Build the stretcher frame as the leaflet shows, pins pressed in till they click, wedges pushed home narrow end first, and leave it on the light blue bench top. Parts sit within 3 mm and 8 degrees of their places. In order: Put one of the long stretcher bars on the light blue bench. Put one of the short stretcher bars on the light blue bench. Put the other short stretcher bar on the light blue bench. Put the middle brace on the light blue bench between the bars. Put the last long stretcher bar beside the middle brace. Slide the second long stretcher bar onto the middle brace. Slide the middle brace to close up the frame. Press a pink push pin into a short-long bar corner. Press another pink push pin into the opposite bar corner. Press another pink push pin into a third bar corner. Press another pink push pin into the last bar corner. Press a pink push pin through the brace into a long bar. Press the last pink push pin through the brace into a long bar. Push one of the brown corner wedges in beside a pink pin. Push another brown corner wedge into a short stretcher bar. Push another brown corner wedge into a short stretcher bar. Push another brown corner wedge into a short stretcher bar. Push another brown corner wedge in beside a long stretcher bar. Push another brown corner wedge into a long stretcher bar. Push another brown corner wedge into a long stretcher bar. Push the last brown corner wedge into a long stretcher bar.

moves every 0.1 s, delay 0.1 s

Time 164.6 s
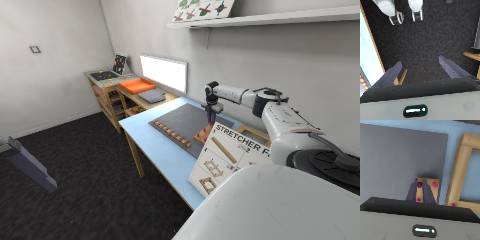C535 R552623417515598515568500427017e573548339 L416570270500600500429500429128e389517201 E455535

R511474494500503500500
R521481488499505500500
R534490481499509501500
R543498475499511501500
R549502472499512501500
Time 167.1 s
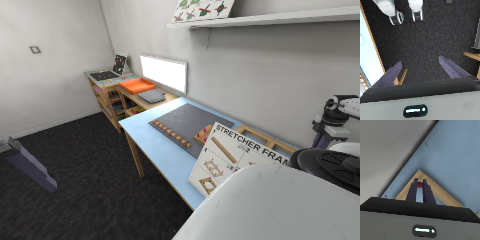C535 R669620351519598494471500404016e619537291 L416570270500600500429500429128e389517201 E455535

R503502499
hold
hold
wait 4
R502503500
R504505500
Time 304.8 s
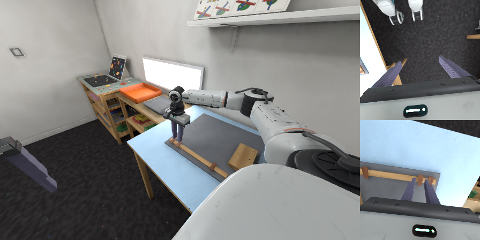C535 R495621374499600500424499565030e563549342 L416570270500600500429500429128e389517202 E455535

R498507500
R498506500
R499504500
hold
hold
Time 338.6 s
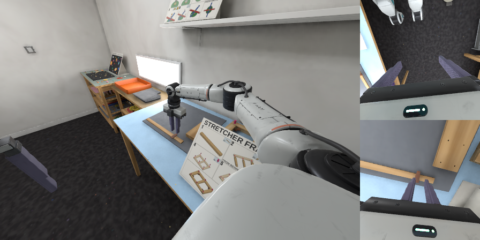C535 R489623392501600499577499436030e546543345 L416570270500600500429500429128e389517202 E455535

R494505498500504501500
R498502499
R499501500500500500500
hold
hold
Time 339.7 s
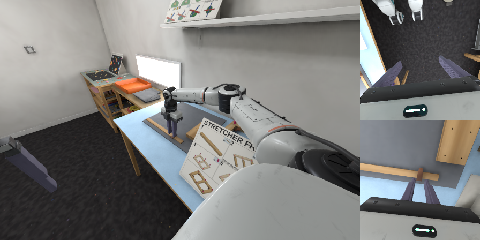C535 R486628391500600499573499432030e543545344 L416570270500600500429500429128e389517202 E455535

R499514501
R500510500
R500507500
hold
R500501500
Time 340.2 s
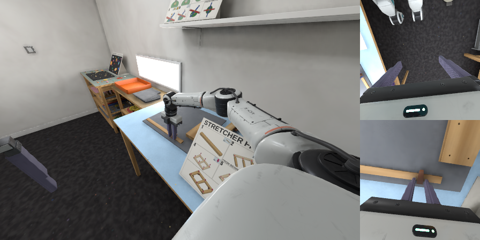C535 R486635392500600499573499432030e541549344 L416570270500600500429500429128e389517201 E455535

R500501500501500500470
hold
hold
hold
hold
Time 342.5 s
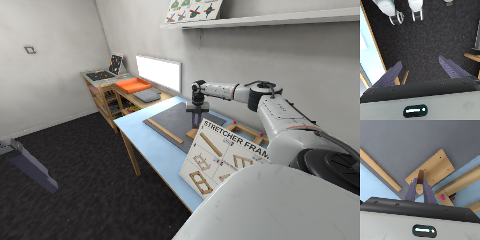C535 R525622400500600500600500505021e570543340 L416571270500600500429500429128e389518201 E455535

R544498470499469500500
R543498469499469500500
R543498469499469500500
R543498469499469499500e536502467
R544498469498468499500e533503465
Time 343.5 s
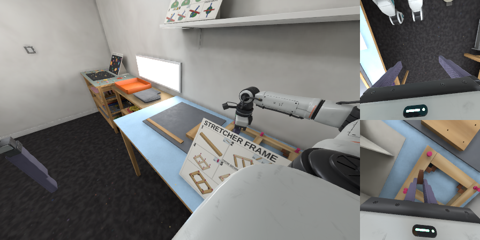C535 R573619367500600501532500595021e613543304 L416570270500600500429500429128e389517202 E455535

R544498470499468499500e515500458
R544498469499469499500e512500458
R543499469499469500500e510498456
R543498470500468500500e506498460
R542499470500469499500e504497460
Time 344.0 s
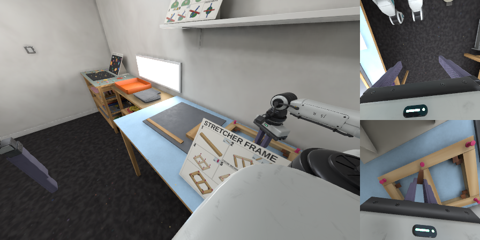C535 R597618350499600500474500596021e622543280 L416570270500600500429500429128e389517202 E455535

R538503473499472499500e502497467
R532508478499477500500e500500475
R520513487500485500500e500502486
R509517494500493499500e499504494
R503513497
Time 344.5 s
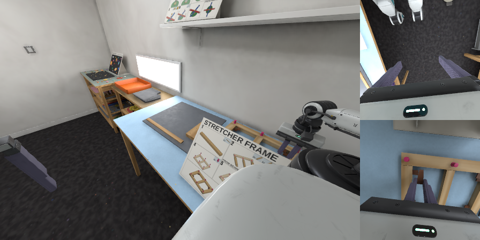C535 R615620338499600500433499575021e623542264 L416569270500600500429500429128e389517202 E455535

R501506500500499500500
hold
hold
hold
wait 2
R500503500500500500507
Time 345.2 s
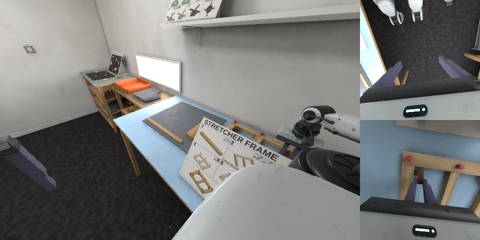C535 R616624337500600500432500573021e623543264 L416569270500600500429500429128e389517202 E455535

R500507500500501500500
R500513500
R500518500500501500500
R500518500500501500500
R500514500
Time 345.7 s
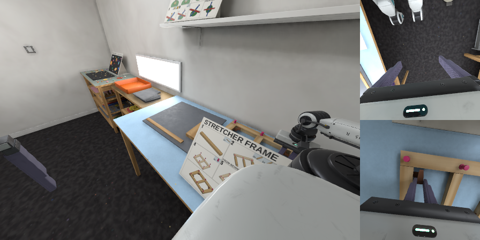C535 R616630337500600500433500574021e623544265 L416569270500600500429500429128e389517202 E455535

R500509499
R499505498
R496502497
R493500495
R493500493e500492497
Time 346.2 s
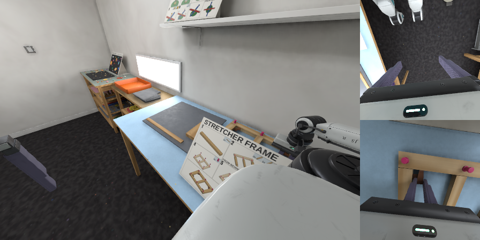C535 R616634336500600500433500574021e623545265 L416569270500600500429500429128e389517202 E455535

R493500493e501487498
R493500493e501489498
R492499493e500492496
R495500495500500500507e500489499 Le500497500
R497501497e500489501
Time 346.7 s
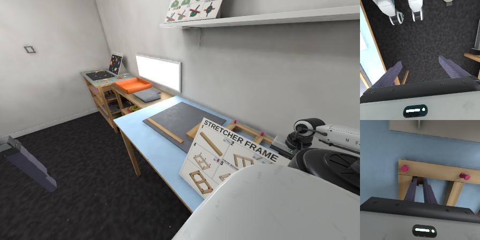C535 R612634333500600500433500574021e623541263 L416569270500600500429500429128e389517201 E455535

hold
hold
hold
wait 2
R499500501e500496502
R498500501e500493504
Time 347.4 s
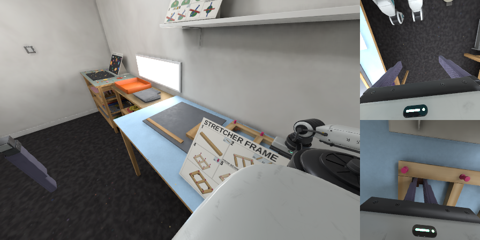C535 R611634332500600500433500574021e623538263 L416570270500600500429500429128e389517201 E455535

Re499491506
R499500501500500500510
R499499500500500500506
hold
R500500500
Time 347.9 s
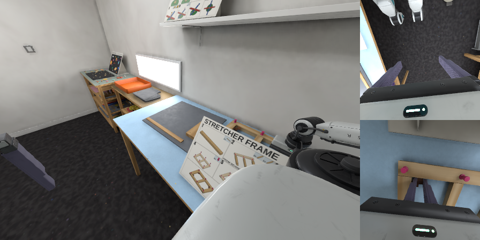C535 R610632332500600500433500574021e622533265 L416568270500600500429500429128e390516201 E455535

hold
R500499500
R500496500
R500487500
R500479501500501500500
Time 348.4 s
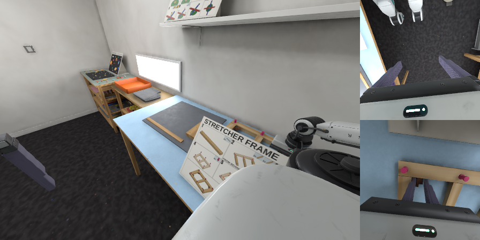C535 R610632332500600500433500574027e622533265 L416568270500600500429500429128e389516202 E455535

R501473503500503500500
R502469507500506500533
R502469517500514501500
R503472527500523500500
R504474534499528500500e500498529
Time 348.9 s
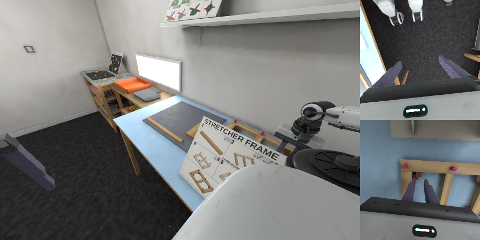C535 R611617336500600500442499581027e622528265 L416568270500600500429500429128e390516202 E455535

R504474537499530500500
R505474539500532500500
R505475538501532500500
R505476537501531499500
R504479535500528499500
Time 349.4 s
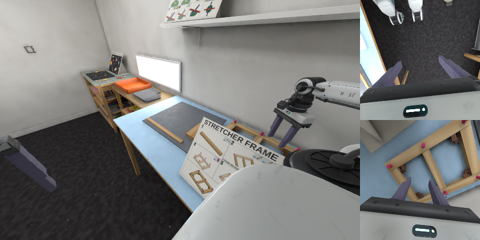C535 R613605354499600499490501599060e620527282 L416569270500600500429500429128e389517201 E455535

R503487527500521500500
R502495517501514500500
R502499508501507499500
R501501503
hold
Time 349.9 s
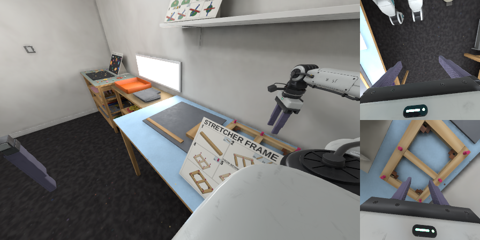C535 R615597368500600499531501595060e616526294 L416569270500600500429500429128e389517201 E455535

R500501500500500500500
hold
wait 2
R499500500500499500500
R499502500500497500497e501504499
R497506501500490500500e501506500
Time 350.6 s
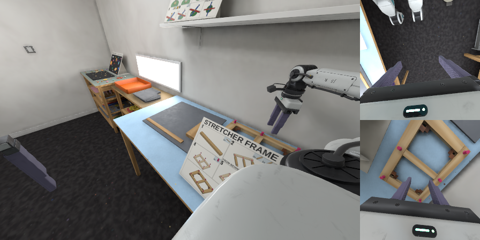C535 R615598369500600500530500595060e616526294 L416569270500600500429500429128e389517201 E455535

R495511502500483500500
R493514503500477500500
R491516503500472500497
R491517504501470500500
R491518503501470500497
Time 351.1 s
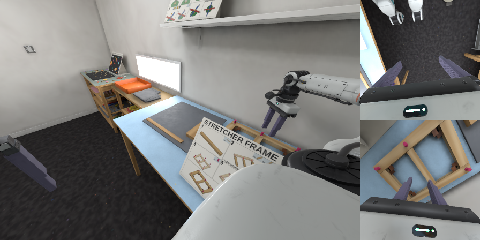C535 R612604370500600500496500600054e616529295 L416569270500600500429500429128e389517201 E455535

R490518503500471500500
R490518503500471500500e499508505
R492518503500473500500
R494517503500477500500
R496514502500485500500
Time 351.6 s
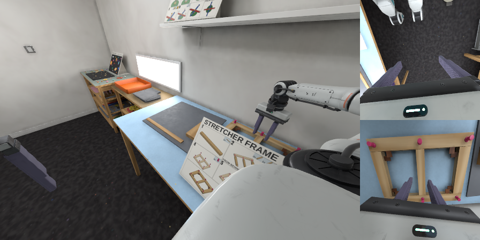C535 R606614371500600500444500583051e616532298 L416569270500600500429500429128e389517201 E455535

R498510501500492500497
R499506500
hold
hold
hold
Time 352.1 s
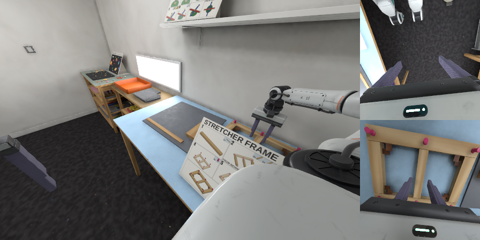C535 R605618372500600500432500573051e615533300 L416569270500600500429500429128e389517201 E455535

hold
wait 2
R500502500
R500506500
R500515500
R500523500
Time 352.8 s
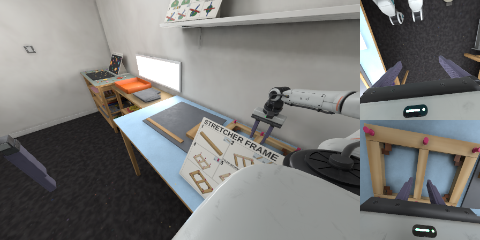C535 R605620372500600500432500573048e615533300 L416569270500600500429500429128e389517202 E455535

R500526500
R499525500
R500520500
R500515501
R500511501
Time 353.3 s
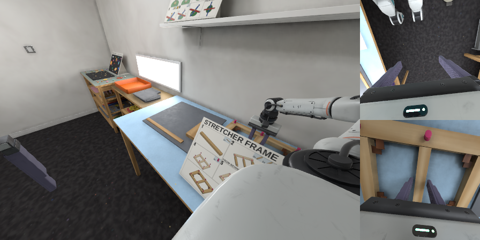C535 R605633372500600500432500573048e613534304 L416569270500600500429500429128e389517201 E455535

R500508500
R500504500
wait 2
R500500500500499500460
R500500500500500500460
R500500500500500500460e501502498
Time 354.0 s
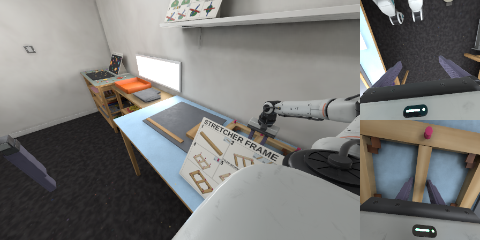C535 R605636372500600500432500573048e612535305 L416569270500600500429500429128e389517201 E455535

R500500500500500500462e501502498
Re501502498
hold
hold
hold
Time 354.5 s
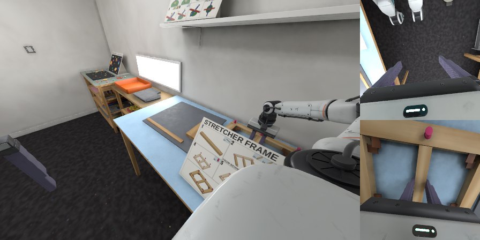C535 R605636372500600500432500573034e613536305 L416569270500600500429500429128e389517201 E455535

hold
R500500500500500500515
hold
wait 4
R500499500
R500498500
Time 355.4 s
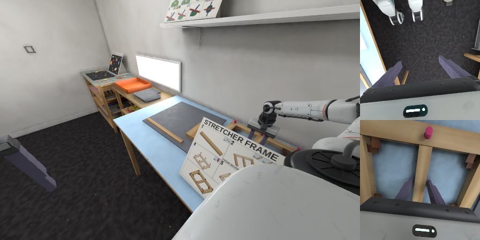C535 R605636372500600500432500573049e613536305 L416569270500600500429500429128e389517201 E455535

R500492500
R500483500
R501475499500501500500
R501470499500504500500
R503468499500510500511
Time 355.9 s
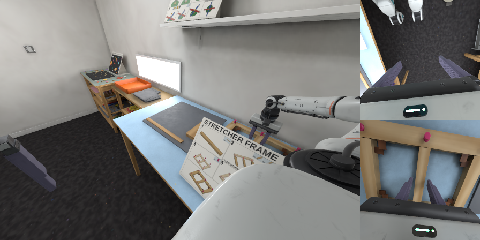C535 R605629372500600500432500574049e614534302 L416569270500600500429500429128e389517201 E455535

R506469498500518500500
R508471497500526500500
R509472497499530500500e503497491
R510471497499531500500
R510471497500532500500
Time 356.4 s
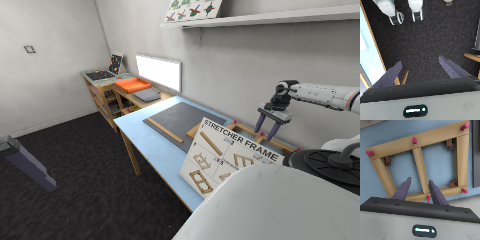C535 R609611371500600500470500595060e616531297 L416569270500600500429500429128e389517202 E455535

R510473496500531500500
R509474497500530500500
R507480498500526500500
R506490498500518500500
R503497499500510500500
